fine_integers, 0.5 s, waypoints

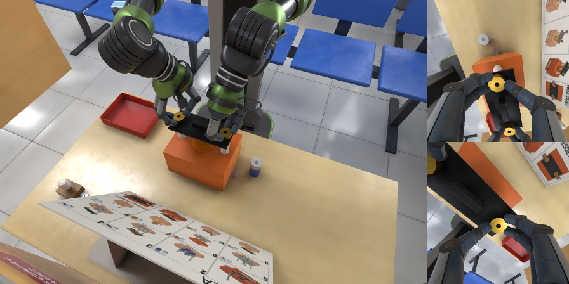R 499 -31 190, 1 -1 -100, 68 -74 1, 19, tips 0 -19 143, 12 18 146, -12 16 145. L 520 96 190, -1 1 -100, 90 -43 -2, 20, tips 0 19 144, 12 -17 146, -12 -19 146. Base. Camera 888 181 693, -54 -17 -82, -27 96 -2
49922,-3061,18963,29165,11334,63,1921,0,-1915,14321,1151,1838,14581,-1152,1593,14520,52010,9589,19043,-26491,-16659,143,1953,0,1884,14378,1152,-1672,14559,-1152,-1885,14618,0,0,0

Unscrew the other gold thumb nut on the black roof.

50090,-2868,19008,30896,-4742,-36,2487,0,-2206,14366,1151,2038,14581,-1152,1895,14557,51926,9480,19084,-31240,-1196,112,2712,0,2268,14414,1152,-2067,14581,-1152,-2261,14640,0,-5,1
